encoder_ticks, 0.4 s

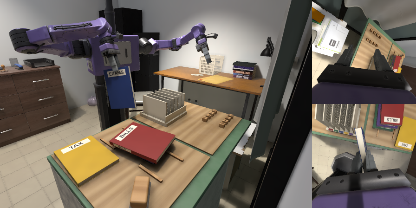R joints 107 57 96 135 57 105 10, 408 -128 264, 39 11 -91, 57 -81 14, 16. L joints 156 91 42 110 65 83 32, 532 427 283, 60 -11 -79, 42 -79 44, 60. Torso joints 705. Base. Camera 1206 -449 433, -75 53 -40, 58 82 0
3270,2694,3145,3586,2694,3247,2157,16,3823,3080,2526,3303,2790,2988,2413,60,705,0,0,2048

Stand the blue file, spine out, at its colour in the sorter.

3265,2384,3163,3530,2654,3330,2574,0,3823,3082,2526,3304,2790,2988,2413,60,705,0,0,2048
